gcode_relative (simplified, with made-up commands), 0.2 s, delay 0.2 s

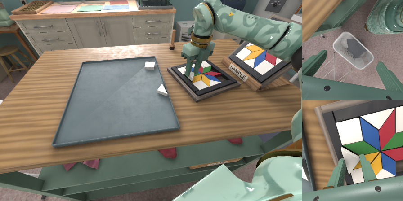R 480 -403 988, 0 -1 -100, -6 -100 1, 31. L 300 317 1082, 1 0 -100, -97 -26 -1, 110. Base. Head -28 48. Camera 161 -37 1310, 59 -32 -74, -47 -88 0

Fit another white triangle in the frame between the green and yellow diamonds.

T1 G91 G1 X0.1 Y0.2 Z-3.8 A0.0 B0.0 C0.0 S21.5
